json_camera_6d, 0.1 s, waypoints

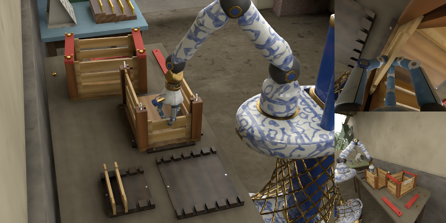R 7 34 1734, -9 84 54, -26 -54 80, 5, tips 0 -14 147, 6 6 143, -6 6 144. Base. Camera 1953, 0 -80 -59
{"arm": {"position": [0.007, 0.034, 1.734], "rotation": [-0.960, 0.067, -0.273, -0.265, -0.544, 0.796], "gripper": 0.005, "thumb": [0.000, -0.014, 0.147], "index": [0.006, 0.006, 0.143], "middle": [-0.006, 0.006, 0.144]}, "base": [0.000, 0.000, 0.000]}

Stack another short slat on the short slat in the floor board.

{"arm": {"position": [0.007, 0.034, 1.734], "rotation": [-0.959, 0.067, -0.274, -0.265, -0.544, 0.796], "gripper": 0.004, "thumb": [0.000, -0.015, 0.147], "index": [0.006, 0.006, 0.143], "middle": [-0.006, 0.006, 0.144]}, "base": [0.000, 0.001, 0.000]}
